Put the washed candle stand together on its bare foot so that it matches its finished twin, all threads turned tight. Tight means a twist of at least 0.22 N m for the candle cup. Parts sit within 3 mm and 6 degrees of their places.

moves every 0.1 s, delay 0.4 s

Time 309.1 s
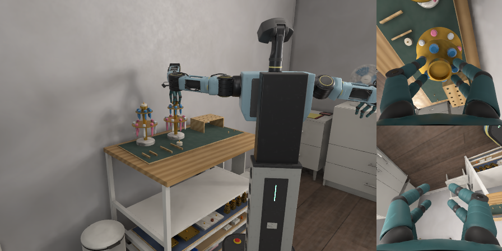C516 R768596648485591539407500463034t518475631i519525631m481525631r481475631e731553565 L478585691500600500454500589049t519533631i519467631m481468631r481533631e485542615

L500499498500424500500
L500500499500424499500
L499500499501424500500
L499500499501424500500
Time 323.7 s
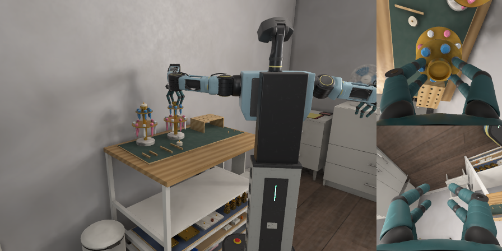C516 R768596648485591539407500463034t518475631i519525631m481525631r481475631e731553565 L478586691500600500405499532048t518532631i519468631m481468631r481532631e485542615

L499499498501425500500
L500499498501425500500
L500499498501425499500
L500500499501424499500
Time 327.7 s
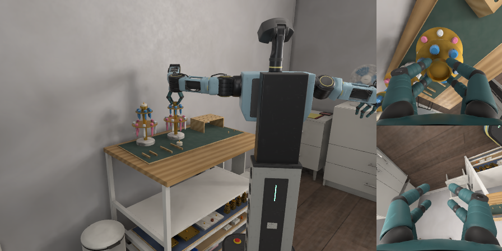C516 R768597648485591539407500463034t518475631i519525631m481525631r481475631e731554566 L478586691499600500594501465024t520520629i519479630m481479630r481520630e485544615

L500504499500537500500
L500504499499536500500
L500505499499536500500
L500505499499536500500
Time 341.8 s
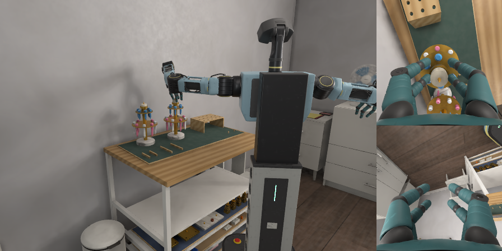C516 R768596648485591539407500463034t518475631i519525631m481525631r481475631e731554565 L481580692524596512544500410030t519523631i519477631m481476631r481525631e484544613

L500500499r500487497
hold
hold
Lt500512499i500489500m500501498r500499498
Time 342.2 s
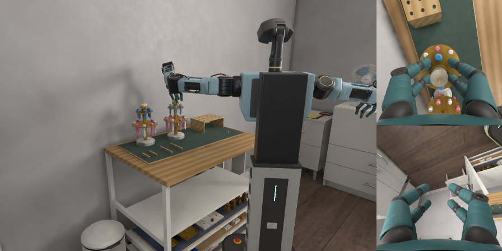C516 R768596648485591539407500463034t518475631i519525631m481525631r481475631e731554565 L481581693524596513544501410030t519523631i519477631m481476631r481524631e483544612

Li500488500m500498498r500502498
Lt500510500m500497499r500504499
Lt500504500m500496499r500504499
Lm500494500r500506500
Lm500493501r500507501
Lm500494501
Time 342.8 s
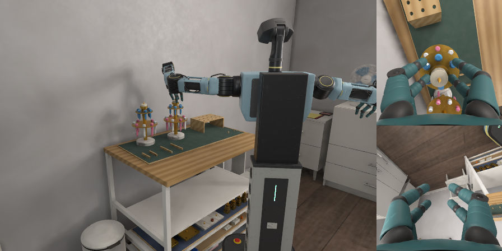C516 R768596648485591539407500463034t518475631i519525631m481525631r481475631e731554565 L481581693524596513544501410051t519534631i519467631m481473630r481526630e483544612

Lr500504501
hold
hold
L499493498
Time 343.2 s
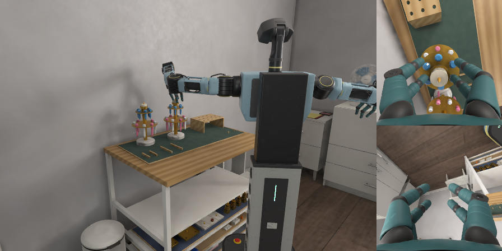C516 R768596648485591539407500463034t518475631i519525631m481525631r481475631e731554565 L481581693524596513544501410054t519535631i519465631m481467631r481533631e483544612

L500485497t500506500i500494500m500494500r500506500
L506474495t500513500i500487500m500487500r500513500
L517465492m500487500r500513500
L536459488r500509500
L554455484499500499500
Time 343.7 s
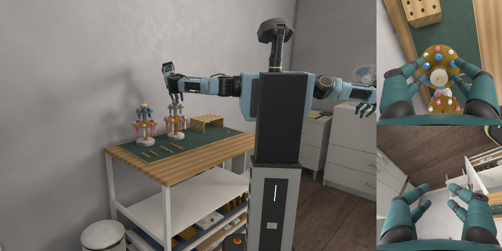C516 R768596648485591539407500463034t518475631i519525631m481525631r481475631e731554565 L481580692524596513544501410056t519536631i519464631m481465631r481535631e483544612

L568456480
L575457478
L575461476500500499500
L570464476
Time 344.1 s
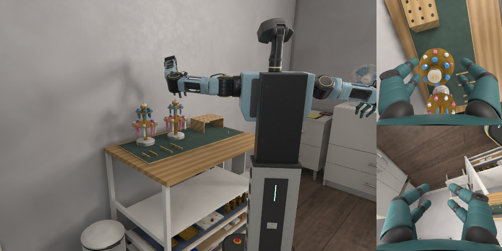C516 R768596648485591539407500463034t518475631i519525631m481525631r481475631e731554565 L490568690524596513544501410079t519548631i519453631m481453631r481547631e483542611

L556471479
L541479484500501500500
L524488490
L511494494
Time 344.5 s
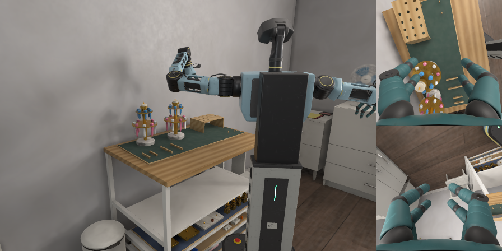C516 R768597648485591539407500463034t518475631i519525631m481525631r481475631e731554565 L515554683524596513544501410080t519548631i519452631m481452631r481548631e483541612

L503498497499500499500
L500499498
hold
hold
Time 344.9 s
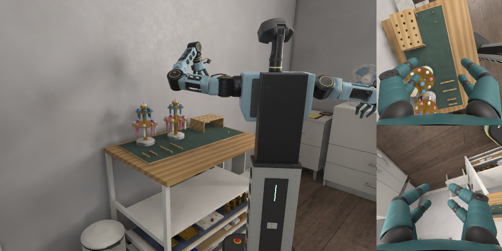C516 R768597648485591539407500463034t518475631i519525631m481525631r481475631e731554565 L523550680524596513544502410080t519548631i519452631m481452631r481548631e484540614

hold
hold
hold
hold
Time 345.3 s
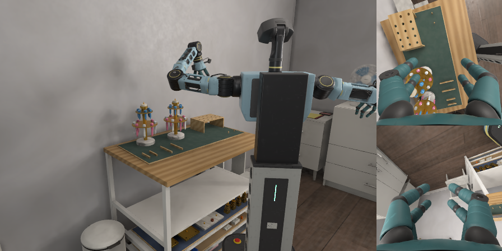C516 R768597648485591539407500463034t518475631i519525631m481525631r481475631e731554565 L523550679525596512544500410080t519548631i519452631m481452631r481548631e484540614

hold
hold
hold
hold
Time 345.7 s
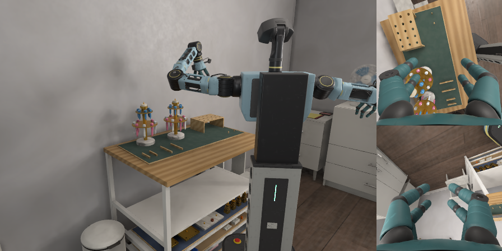C516 R768597648485591539407500463034t518475631i519525631m481525631r481475631e731554565 L523550679525596512544500410080t519548631i519452631m481452631r481548631e484540614

hold
hold
hold
hold
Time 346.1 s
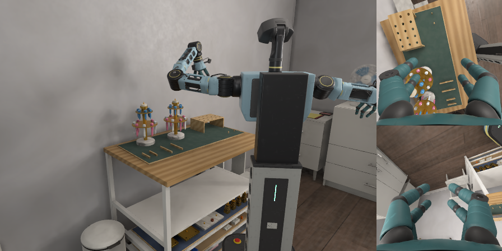C516 R768597648485591539407500463034t518475631i519525631m481525631r481475631e731554565 L523550679525596512544500410080t519548631i519452631m481452631r481548631e484540614

done
